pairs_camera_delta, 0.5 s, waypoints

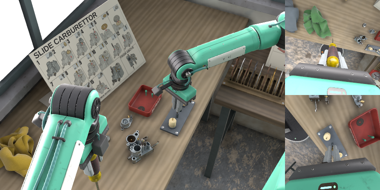R 122 42 1256, 1 65 76, -69 -55 47, 7. L -113 157 815, 5 67 74, 41 -69 59, 31. Base. Camera 1053, -1 -65 -76

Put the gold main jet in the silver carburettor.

R: position x=-28 y=-21 z=-64 rotation rx=+0.0 ry=+0.1 rz=+0.0 grip=-7 | L: position x=+0 y=+0 z=+0 rotation rx=+0.1 ry=+0.0 rz=+0.0 grip=-31 | base forward=+0 left=+0 turn_left=+0.0
